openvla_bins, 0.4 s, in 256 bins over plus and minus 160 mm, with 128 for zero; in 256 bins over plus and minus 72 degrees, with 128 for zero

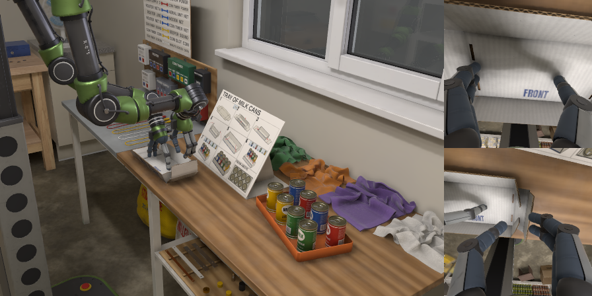R -143 12 1711, 0 91 42, 71 30 -64, 35, tips 0 -27 145, 12 26 147, -12 26 147. L -248 49 1876, -2 91 42, 57 36 -74, 124, tips 0 70 145, 12 -68 146, -12 -74 147. Base. Camera 1638, 1 -91 -41

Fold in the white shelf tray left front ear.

106 124 153 124 143 134 73 128 128 128 128 128 128 128 128 128 101 79 122 131 127 130 216 128 117 128 128 120 128 128 127 128 128 128 128
